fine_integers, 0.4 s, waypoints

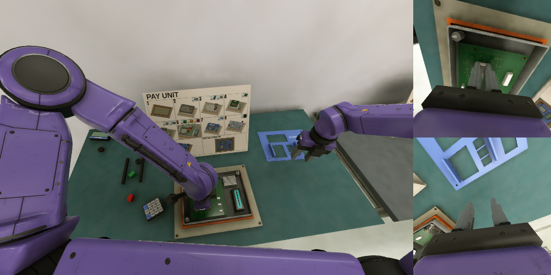R 430 -340 117, 0 0 -100, -19 -98 0, 39. L 267 27 42, 0 0 -100, 98 18 0, 11. Base. Camera 123 3 634, 59 3 -81, 5 -100 0
42959,-33963,11663,-31238,2959,-11,3898,26705,2721,4244,20138,24081,-43,1103,0,0,0

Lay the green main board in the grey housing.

42919,-33926,11677,-31281,2960,64,3898,26725,2725,4026,20222,24016,33,2103,14,-2,4
